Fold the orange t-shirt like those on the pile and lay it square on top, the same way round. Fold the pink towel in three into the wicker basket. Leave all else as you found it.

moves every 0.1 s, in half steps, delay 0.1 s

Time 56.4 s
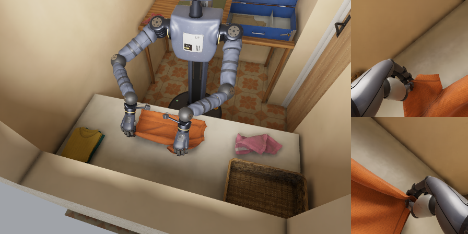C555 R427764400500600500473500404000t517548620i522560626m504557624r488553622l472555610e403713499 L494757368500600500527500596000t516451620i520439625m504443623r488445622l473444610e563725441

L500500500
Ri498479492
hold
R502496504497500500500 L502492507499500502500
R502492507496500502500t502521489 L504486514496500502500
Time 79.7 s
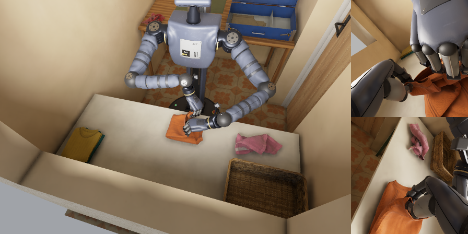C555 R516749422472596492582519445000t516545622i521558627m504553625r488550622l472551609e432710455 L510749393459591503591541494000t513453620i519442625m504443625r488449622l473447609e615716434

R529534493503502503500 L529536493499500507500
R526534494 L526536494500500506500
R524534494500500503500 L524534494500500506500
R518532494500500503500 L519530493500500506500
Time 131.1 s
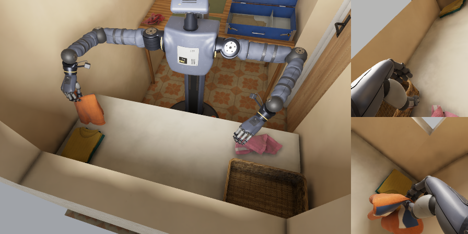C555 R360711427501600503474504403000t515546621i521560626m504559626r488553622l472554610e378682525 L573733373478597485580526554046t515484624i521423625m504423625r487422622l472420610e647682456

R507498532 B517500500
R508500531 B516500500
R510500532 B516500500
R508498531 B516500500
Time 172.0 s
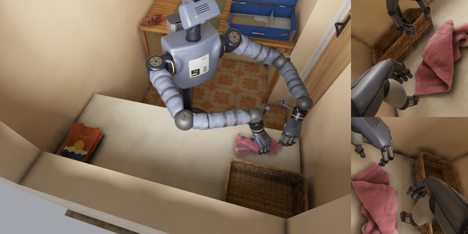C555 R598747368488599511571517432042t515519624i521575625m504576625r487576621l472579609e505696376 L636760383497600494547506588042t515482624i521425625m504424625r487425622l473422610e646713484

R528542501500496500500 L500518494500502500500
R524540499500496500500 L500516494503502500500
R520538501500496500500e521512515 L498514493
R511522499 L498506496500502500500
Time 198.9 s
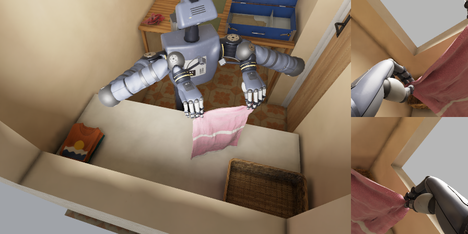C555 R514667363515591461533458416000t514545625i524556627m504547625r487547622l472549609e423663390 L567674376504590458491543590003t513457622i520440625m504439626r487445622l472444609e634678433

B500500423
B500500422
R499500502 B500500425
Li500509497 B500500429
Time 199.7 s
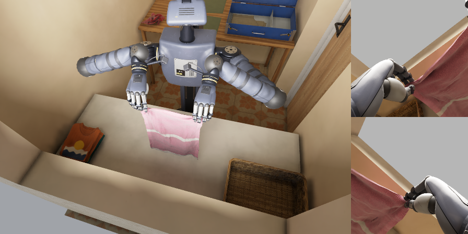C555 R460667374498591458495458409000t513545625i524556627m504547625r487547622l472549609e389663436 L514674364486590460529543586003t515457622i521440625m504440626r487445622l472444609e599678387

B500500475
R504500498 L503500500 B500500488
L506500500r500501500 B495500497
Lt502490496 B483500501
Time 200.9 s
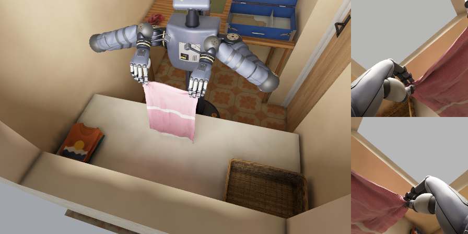C555 R461667412494591458488458410000t513545625i524556627m504547625r487547622l472549609e395663478 L514674397483590460536543583002t515457622i521440625m503440626r487446622l472444609e600678414

hold
hold
hold
R502498504
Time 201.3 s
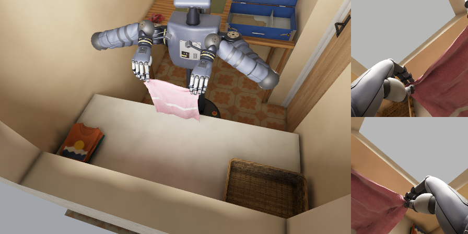C555 R462667414494591458488458410000t513545625i524556627m504547625r487547622l472549609e396663481 L515675399483590461536543583002t515457622i521440625m503440626r487446622l472444609e601678417

L501496508500500500500
hold
hold
hold
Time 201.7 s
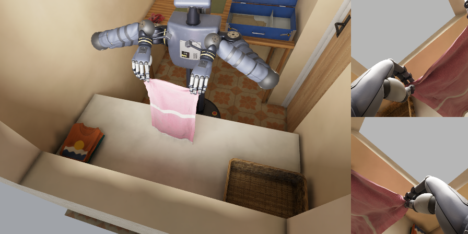C555 R462667415494591458488458410000t513545625i524556627m504547625r487547622l472549609e396663481 L515674400483591461536542583002t515457622i521440625m503440626r487446622l472444609e600678417

hold
hold
hold
hold
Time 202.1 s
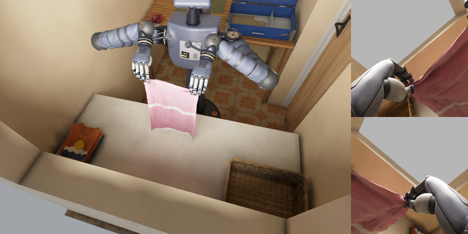C555 R462667414494591458488458410000t513545625i524556627m504547625r487547622l472549609e396663481 L515674400483591461536542583002t515457622i521440625m503440626r487446622l472444609e600678417

hold
hold
hold
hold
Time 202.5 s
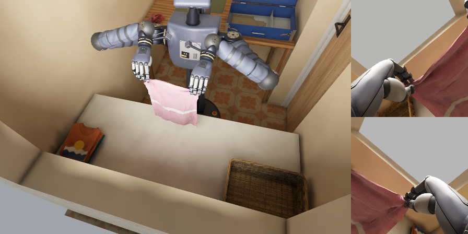C555 R462667414494591458488458410000t513545625i524556627m504547625r487547622l472549609e396663481 L515674400483591461536542583002t515457622i521440625m503440626r487446622l472444609e600678417

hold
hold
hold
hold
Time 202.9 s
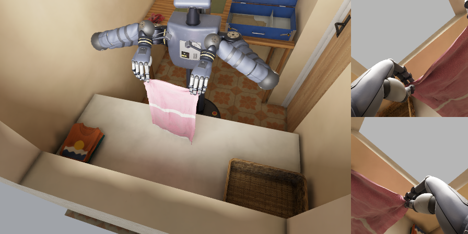C555 R462667414494591458488458410000t513545625i524556627m504547625r487547622l472549609e396663481 L515674400483591461536542583002t515457622i521440625m503440626r487446622l472444609e600678417

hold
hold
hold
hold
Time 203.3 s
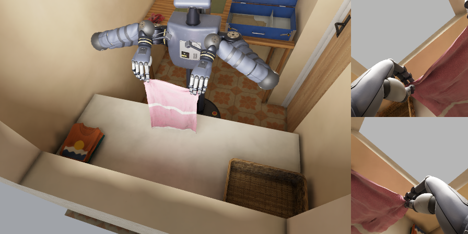C555 R462667414494591458488458410000t513545625i524556627m504547625r487547622l472549609e396663481 L515674400483591461536542583002t515457622i521440625m503440626r487446622l472444609e600678417

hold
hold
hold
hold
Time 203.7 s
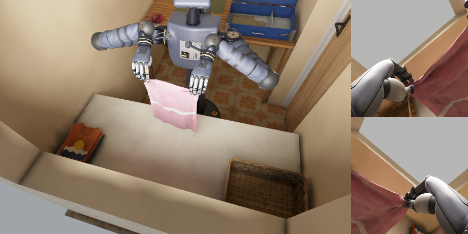C555 R462667414494591458488458410000t513545625i524556627m504547625r487547622l472549609e396663481 L515674400483591461536542583002t515457622i521440625m503440626r487446622l472444609e600678417

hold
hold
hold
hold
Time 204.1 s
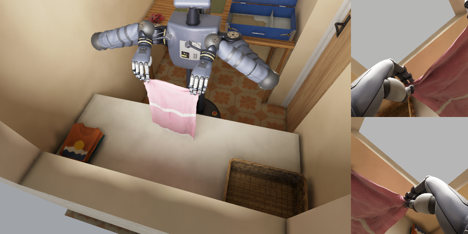C555 R462667414494591458488458410000t513545625i524556627m504547625r487547622l472549609e396663481 L515674400483591461536542583002t515457622i521440625m503440626r487446622l472444609e600678417

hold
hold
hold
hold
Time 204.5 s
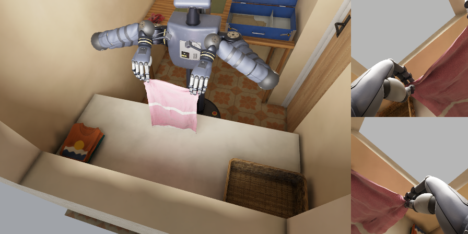C555 R462667414494591458488458410000t513545625i524556627m504547625r487547622l472549609e396663481 L515674400483591461536542583002t515457622i521440625m503440626r487446622l472444609e600678417

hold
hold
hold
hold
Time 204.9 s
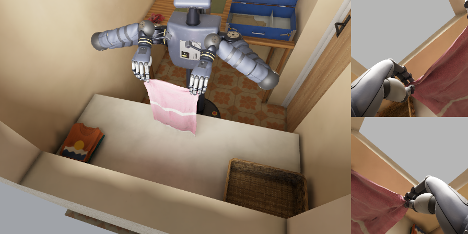C555 R462667414494591458488458410000t513545625i524556627m504547625r487547622l472549609e396663481 L515674400483591461536542583002t515457622i521440625m503440626r487446622l472444609e600678417

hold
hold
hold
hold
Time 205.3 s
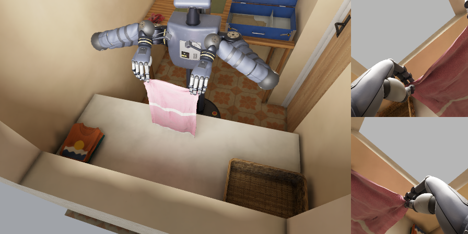C555 R462667414494591458488458410000t513545625i524556627m504547625r487547622l472549609e396663481 L515674400483591461536542583002t515457622i521440625m503440626r487446622l472444609e600678417

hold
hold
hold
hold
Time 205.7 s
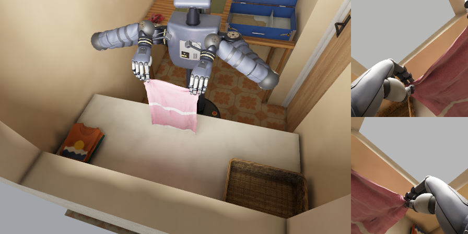C555 R462667414494591458488458410000t513545625i524556627m504547625r487547622l472549609e396663481 L515674400483591461536542583002t515457622i521440625m503440626r487446622l472444609e600678417

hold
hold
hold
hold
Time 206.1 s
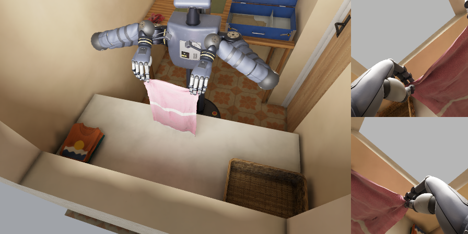C555 R462667414494591458488458410000t513545625i524556627m504547625r487547622l472549609e396663481 L515674400483591461536542583002t515457622i521440625m503440626r487446622l472444609e600678417

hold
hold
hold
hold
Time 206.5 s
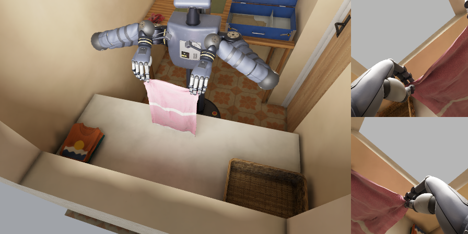C555 R462667414494591458488458410000t513545625i524556627m504547625r487547622l472549609e396663481 L515674400483591461536542583002t515457622i521440625m503440626r487446622l472444609e600678417

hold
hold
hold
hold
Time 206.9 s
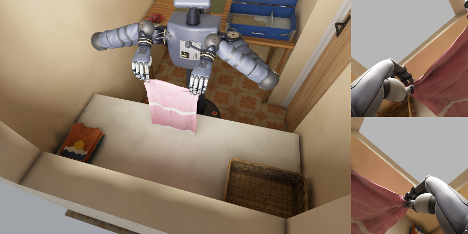C555 R462667414494591458488458410000t513545625i524556627m504547625r487547622l472549609e396663481 L515674400483591461536542583002t515457622i521440625m503440626r487446622l472444609e600678417

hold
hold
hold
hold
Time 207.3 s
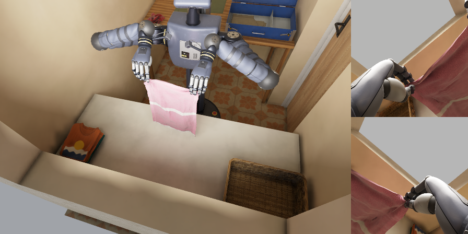C555 R462667414494591458488458410000t513545625i524556627m504547625r487547622l472549609e396663481 L515674400483591461536542583002t515457622i521440625m503440626r487446622l472444609e600678417

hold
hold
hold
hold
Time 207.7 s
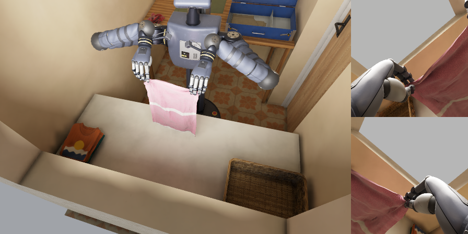C555 R462667414494591458488458410000t513545625i524556627m504547625r487547622l472549609e396663481 L515674400483591461536542583002t515457622i521440625m503440626r487446622l472444609e600678417

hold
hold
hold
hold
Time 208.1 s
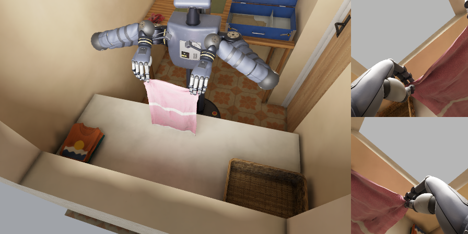C555 R462667414494591458488458410000t513545625i524556627m504547625r487547622l472549609e396663481 L515674400483591461536542583002t515457622i521440625m503440626r487446622l472444609e600678417

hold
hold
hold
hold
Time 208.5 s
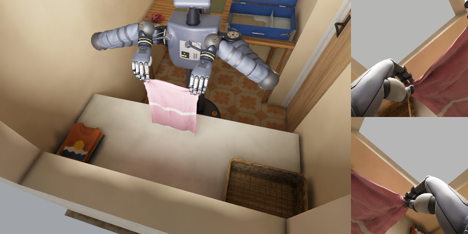C555 R462667414494591458488458410000t513545625i524556627m504547625r487547622l472549609e396663481 L515674400483591461536542583002t515457622i521440625m503440626r487446622l472444609e600678417

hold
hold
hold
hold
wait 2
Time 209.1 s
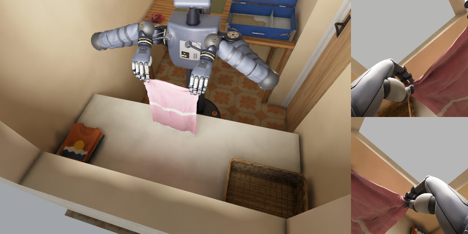C555 R462667414494591458488458410000t513545625i524556627m504547625r487547622l472549609e396663481 L515674400483591461536542583002t515457622i521440625m503440626r487446622l472444609e600678417

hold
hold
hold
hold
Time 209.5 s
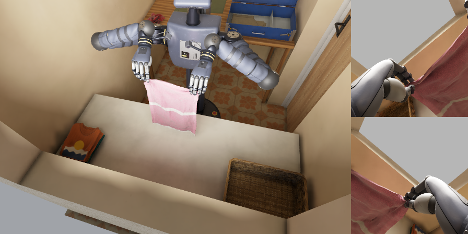C555 R462667414494591458488458410000t513545625i524556627m504547625r487547622l472549609e396663481 L515674400483591461536542583002t515457622i521440625m503440626r487446622l472444609e600678417

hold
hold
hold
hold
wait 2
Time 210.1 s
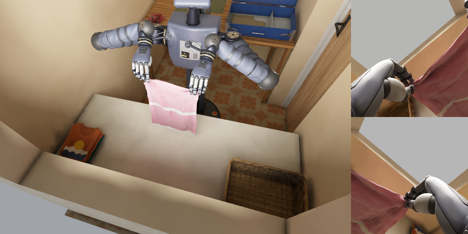C555 R462667414494591458488458410000t513545625i524556627m504547625r487547622l472549609e396663481 L515674400483591461536542583002t515457622i521440625m503440626r487446622l472444609e600678417

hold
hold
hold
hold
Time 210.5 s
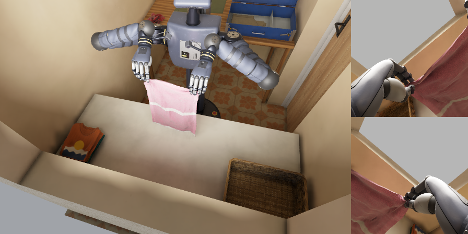C555 R462667414494591458488458410000t513545625i524556627m504547625r487547622l472549609e396663481 L515674400483591461536542583002t515457622i521440625m503440626r487446622l472444609e600678417

R500512500 L500512500
R497526500 L500524497
R497532497 L500532494500502500500
R495530493 L498530493
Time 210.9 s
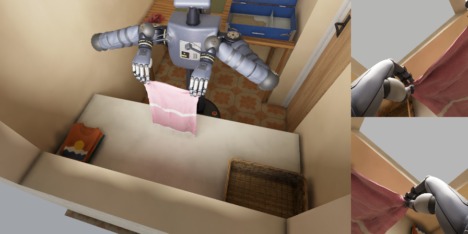C555 R462670414494591458488458410000t513545625i524556627m504547625r487547622l472549609e395665481 L515678399483591461536542583002t515457622i521440625m503440626r487446622l472444609e601680417

R495530485 L496530486501500498500
R494530479503500500500 L494530479503500500500
R492530469 L491530471503500500500
R491530461503500500500 L491530464503500500500
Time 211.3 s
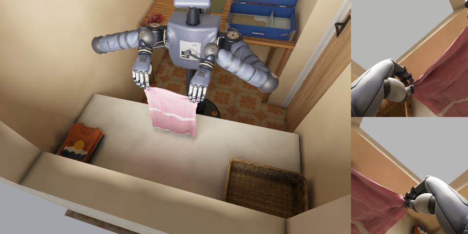C555 R460677411494591459488459410000t513545625i524556627m504547625r487547622l472549609e394669481 L514684396483591463537541583002t515457622i521440625m503440626r487446622l472444609e602684417

R490532460504500498500 L490532460504500498500
R488532458 L490532460
R488536461503500500500 L490534463501500498500
R488538461e502514494 L490536463501500498500
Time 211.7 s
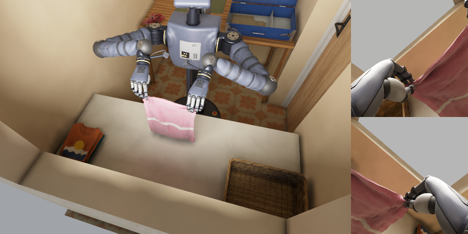C555 R458684402495592462488461409000t513545625i524556627m504547625r487547622l472549609e394673479 L511691387484592465537539584002t515458622i521440625m503440626r487446622l472444609e602689417

R490538460503500500500 L490538463503500500500
R490538460 L490538463503500500500
R490540460503500500500 L488540461e497514500
R488540458503500500500 L487540460501500498500
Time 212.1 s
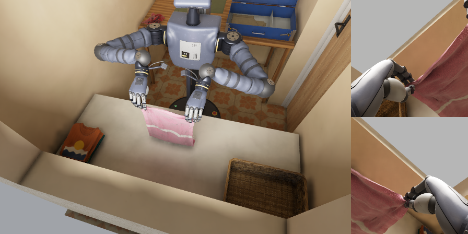C555 R456693393495593464488463408000t513545625i524556627m504547625r487547622l472549609e395677478 L509700379485593467537536585003t515458622i521440625m503440626r487446622l472444609e601693417

R487542457503500500500 L488540458504500498500
R487542457503500500500 L488542458
R489542457503500500500 L489542457503500500500
R489542457503500500500 L490542460
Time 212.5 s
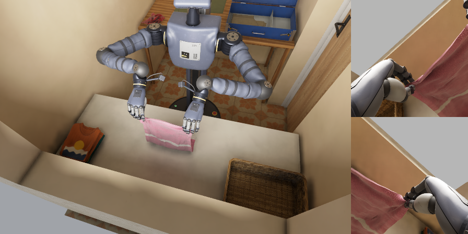C555 R453702384495594466488466407000t513545625i524556627m504547625r487547622l472549609e397682475 L506709370486594469538534586003t515458622i521440625m503441626r487446622l472444609e599697417

R488544456503500500500e510512485 L490542460501500498500
R487544457503500500500 L488542458503500497500
R488542458501502498500 L488542458504500498500
R488542458501502498500 L488542461
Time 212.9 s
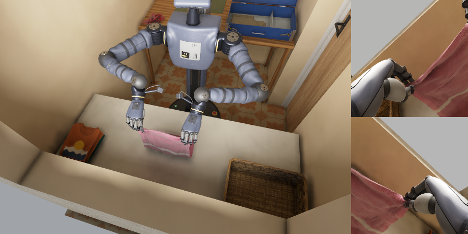C555 R450712374496595469487469406000t513545625i524556627m504547625r487547622l472549609e399685471 L504718361488595471539531587003t515458622i521440625m503441626r487446622l472444609e596700417

R489542457503500500500 L490542460
R488542458 L490542460500500500500
R490542460 L491540461503500500500
R488540461501500498500 L490540463e477508496
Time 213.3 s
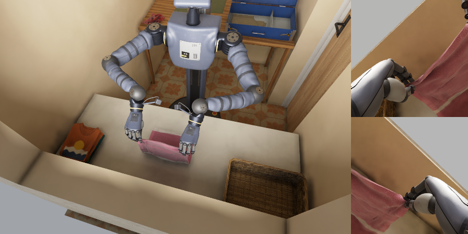C555 R447721365496595471487470405000t513545625i524556627m504547625r487547622l472549609e403690467 L501728352488595472539530587003t515458622i521440625m503441626r487446622l472444609e592704416

R488540461 L489540464e477506496
R490538463502500501500 L490538465501500498500
R490538465502500501500 L490536465
R490534465 L490536465
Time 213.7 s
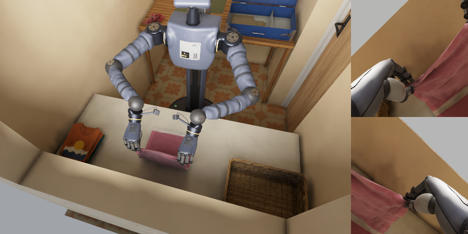C555 R445730357496596472487472405000t513545625i524556627m504547625r487547622l472549609e408693463 L499736344489596474539528588003t515458622i521440625m504441626r487446622l472444609e587706415

R490532465 L492534469500500500500
R492532467501500498500 L491532471
R493532471 L493530471501500498500
R492528472 L494530474
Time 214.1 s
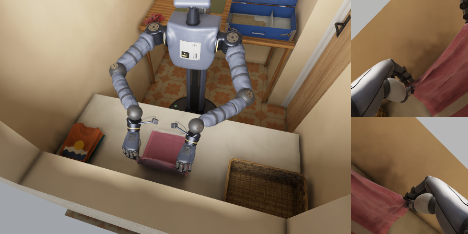C555 R443737349497596473487473405000t513545625i524556627m504547625r487547622l472549609e413697459 L497744337489596475539527588003t515458622i521440625m504441626r487446622l472444609e581708415

R492526475 L492526475
R494526476502500501500 L494526476500498500500
R493524478 L494522479
R496518480 L496518483500500500500
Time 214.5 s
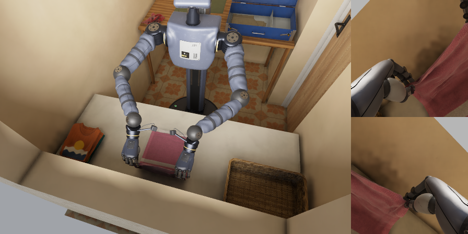C555 R442743344497597474487474404000t513545625i524556627m504547625r487547622l472549609e418699456 L496750332489596476539526588003t515458622i521440625m504441626r487446622l472444609e575709415

R496510489e511498493 L498510490
hold
hold
hold
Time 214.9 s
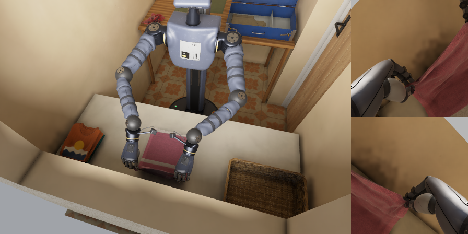C555 R441745342496597474487474404000t513545625i524556627m504547625r487547622l472549609e421699454 L495752330489596476539526588003t515458622i521440625m504441626r487446622l472444609e572710415

hold
hold
hold
R502500510 L502502507
R503502521496500499500 L503504515497500503500
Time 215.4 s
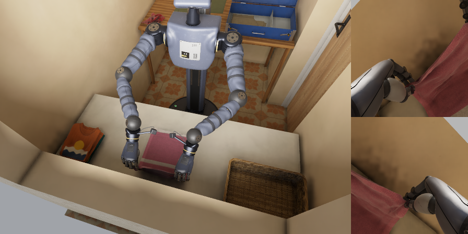C555 R441745342496596474487474404000t513545625i524556627m504547625r487547622l472549609e421699454 L495752330489596476539527588003t515458622i521440625m504441626r487446622l472444609e572710415

R504504529493500499500 L504506520495500503500
R507506532492500501500 L506506521493500502500
R507508535493500502500 L505508522493500502500e526512506
R506510536493500502500 L506510524492500503500e528514508
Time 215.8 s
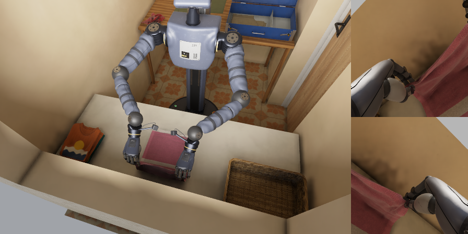C555 R442746348496595469487469406000t513545625i524556627m504547625r487547622l472549609e415701459 L496753334488595472538531587003t515458622i521440625m504441626r487446622l472444609e576713416

R506512536490500502500 L505512525492500503500e528518511
R504516538490500502500 L506512526492500503500
R506516539490500499500 L506514526490500505500
R507520538490500499500e478524532 L506516526490500505500
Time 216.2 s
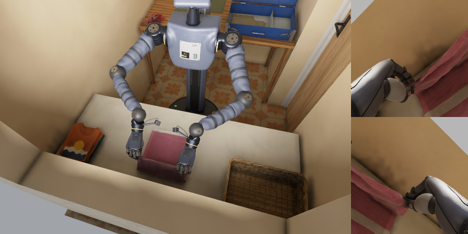C555 R443749356495593462488462408000t513545625i524556627m504547625r487547622l472549609e409706465 L497755339485593466537537585002t515458622i521440625m504441626r487446622l472444609e582717418

R507524538489500501500e481524531 L506518526490500505500
R506528539489500504500e484528531 L506520524489500504500
R506530536489500501500e487532531 L506524524489500504500
R506530534489500501500 L505522522490500505500
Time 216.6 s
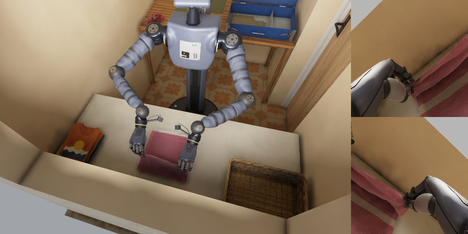C555 R445754364493589455488454412000t513545625i524556627m504547625r487547622l472549609e405712472 L498759345482589458536545581002t515458622i521440625m503441626r487446622l472444609e587723422

R505530531490500502500 L506522521490500505500
R504532529492500501500 L504522520492500503500
R504532527492500501500 L504522520492500503500
R503530524493500502500 L504520517493500502500
